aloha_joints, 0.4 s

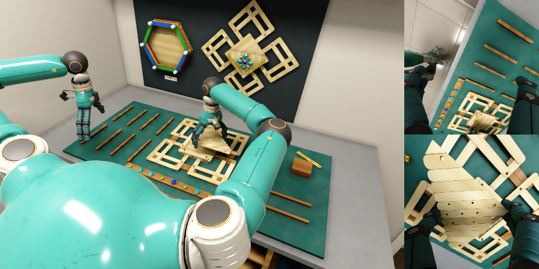R joints 112 39 -71 73 91 -93 -72, 583 -47 887, -1 1 -100, -65 76 1, 108, tips 0 -63 146, 12 61 147, -12 62 148. L joints 122 105 -81 124 -70 92 66, 392 338 983, 1 1 -100, 94 33 1, 126, tips 0 88 138, 12 -86 139, -12 -87 139. Torso joints 395. Base. Camera -162 -289 1507, 75 28 -60, 36 -93 2
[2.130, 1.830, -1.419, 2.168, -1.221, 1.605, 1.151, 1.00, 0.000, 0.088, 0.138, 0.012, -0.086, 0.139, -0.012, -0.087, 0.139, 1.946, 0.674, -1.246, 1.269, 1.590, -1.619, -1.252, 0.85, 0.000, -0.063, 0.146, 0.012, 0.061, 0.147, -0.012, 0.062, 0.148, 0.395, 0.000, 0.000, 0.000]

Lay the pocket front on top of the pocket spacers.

[2.133, 1.830, -1.416, 2.168, -1.219, 1.608, 1.152, 1.00, 0.000, 0.088, 0.138, 0.012, -0.086, 0.139, -0.012, -0.087, 0.139, 1.981, 0.486, -1.270, 1.131, 1.571, -1.591, -1.203, 0.73, 0.000, -0.056, 0.147, 0.012, 0.056, 0.148, -0.012, 0.056, 0.148, 0.394, 0.000, 0.000, 0.000]
